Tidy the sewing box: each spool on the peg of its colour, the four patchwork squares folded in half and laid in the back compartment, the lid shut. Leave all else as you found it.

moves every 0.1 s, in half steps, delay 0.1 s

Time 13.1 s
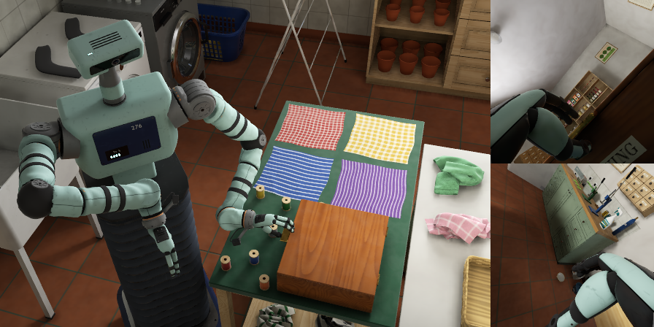C544 R430823489499600500540500408081t513490603i518589604m503590605e361746479 L515865544580557483444582512036t513485604i518436606m503436605e488829619

L505496499
hold
hold
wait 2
L497494501e506498494
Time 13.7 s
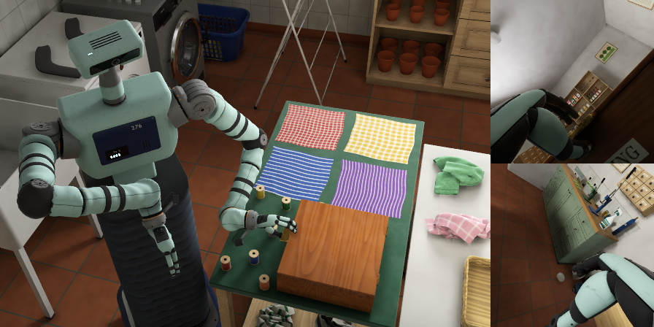C544 R430823489499600500540500408081t513490603i518589604m503590605e361746479 L516865544580557483444582512036t513485604i518436606m503436605e489829619

L500488500
L500486500
L499486502
L499486502
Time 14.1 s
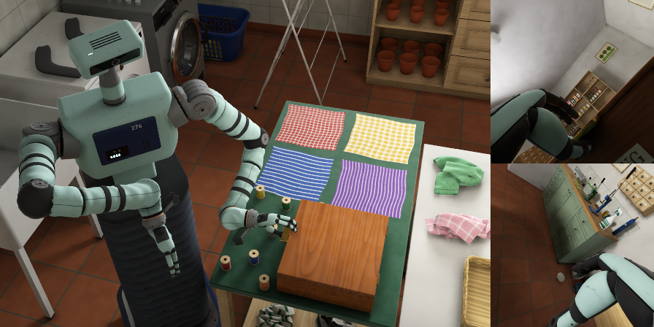C544 R430823489499600500540500408081t513490603i518589604m503590605e361746479 L517864544580558482444582512036t513485604i518436606m503436605e490828619

L497484501
L497484501
L500486500t500498500
L500484500
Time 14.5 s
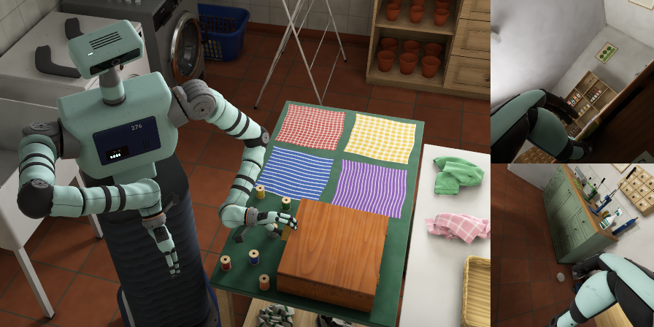C544 R430823489499600500540500408081t513490603i518589604m503590605e361746479 L517861544580557483444582512038t513487604i518436606m503436605e491827620

L497484501t500497500
L497486501
L500486500t500496500
L500486500
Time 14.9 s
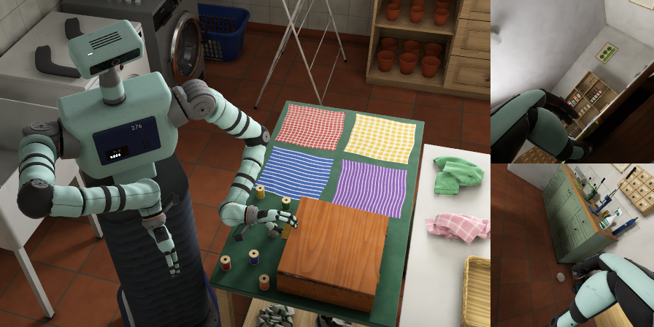C544 R430823489499600500540500408081t513490603i518589604m503590605e361746479 L517859544580557483444582512038t513487605i518436606m503436605e492827620

Lt500496500
L499494502
hold
Lt500496500
L500492500
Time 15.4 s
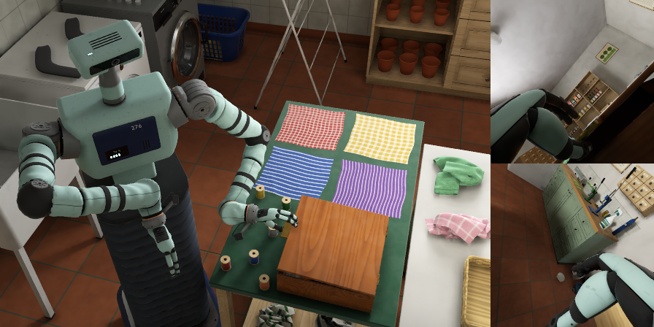C544 R430823489499600500540500408081t513490603i518589604m503590605e361746479 L517858544580557483444582512037t512486605i518436606m504436605e492826621

L503474499
L505456499e516484500
L511440497e522478502
L517430494t501497499e527476502
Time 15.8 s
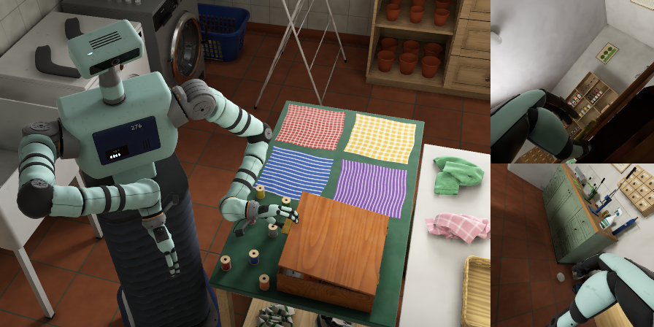C544 R430823489499600500540500408081t513490603i518589604m503590605e361746479 L518851543580557483444582512036t512485605i518436606m504436605e494824621

L523424493500498500500e530474501
L528420491501498503500e531470500
L532420489500500504500e532464498
L535422488500500507500t501498500e532464498
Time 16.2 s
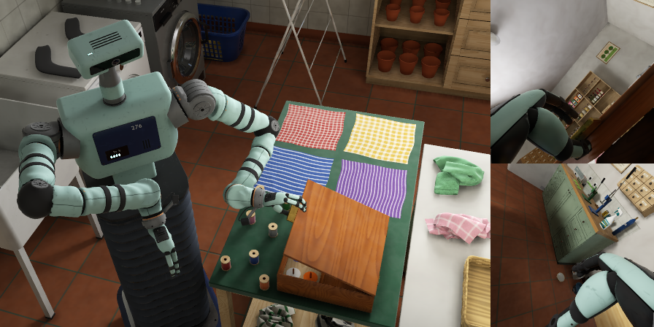C544 R430823489499600500540500408081t513490603i518589604m503590605e361746479 L524835541579559483442581512035t513484604i518436606m504436605e500818621

L539426489502500508500e531464495
L542430488503500507500e532462493
L545432487500500507500t500498500e530460492
L546436485500500507500e528456491
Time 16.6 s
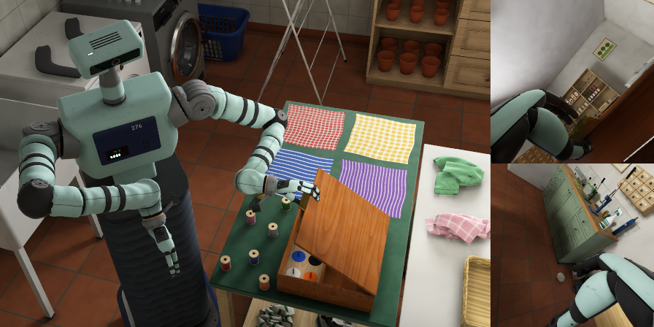C544 R430823489499600500540500408081t513490603i518589604m503590605e361746479 L534820538575564484437576514036t513485604i518436606m503436605e507810621

L550438486502502508500
L553442485502506508500
L556446484502508508500
L559450484502508508500t500498500e527428502
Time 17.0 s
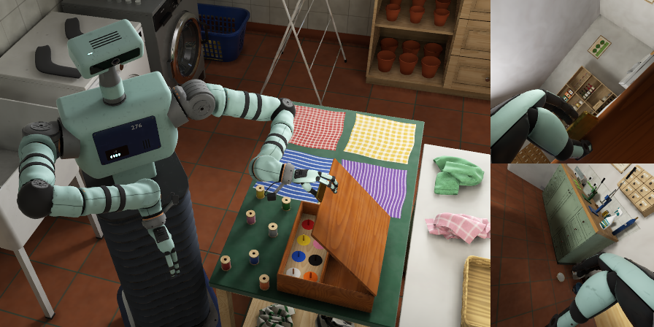C544 R430823489499600500540500408081t513490603i518589604m503590605e361746479 L546808535570570483432572517036t513485604i518436606m504436605e514798620

L563454484502508508500e522428502
L564458482500508507500e517436499
L565462480500508507500
L567466482502508508500
